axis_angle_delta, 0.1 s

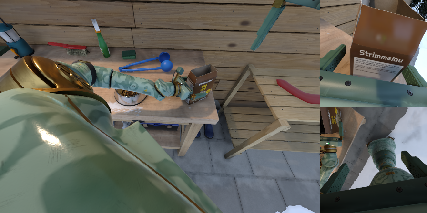R 406 53 1296, 0 0 -100, 0 -100 0, 110. L 520 269 975, 91 -28 -30, -29 -96 0, 110. Camera 83 54 1432, 39 43 -81, 75 -67 0

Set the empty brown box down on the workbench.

right position: 0.0 0.0 0.0; rotation: 0.07 0.99 0.09 0.1
left position: -2.0 0.6 0.4; rotation: 0.74 0.67 0.01 0.5
